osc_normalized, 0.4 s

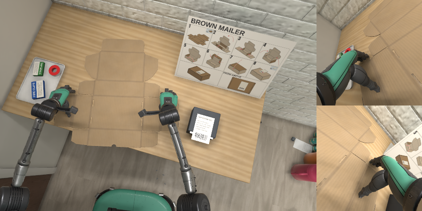R 682 -130 868, -6 0 -100, 99 9 -6, 96, tips 15 -12 123, 21 106 124, 4 107 125, -13 107 122, -28 104 102. L 650 301 868, -6 0 -100, -99 -9 6, 96, tips 15 12 123, 21 -106 124, 4 -107 125, -13 -107 122, -28 -104 102. Base. Camera 419 -132 1874, 25 3 -97, 11 -99 0

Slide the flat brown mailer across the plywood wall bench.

[-0.184, -0.008, -0.012, -0.001, 0.006, -0.032, -1.00, 0.000, 0.000, 0.000, 0.000, 0.000, 0.000, 0.000, -0.006, 0.002, 0.000, 0.000, 0.000, 0.000, 0.000, 0.000, -0.134, -0.012, -0.003, 0.002, -0.005, -0.027, -1.00, 0.000, 0.000, 0.000, 0.000, 0.000, 0.000, 0.000, 0.000, 0.000, 0.000, 0.000, 0.000, 0.000, 0.000, 0.000, 0.000, 0.000, 0.000]
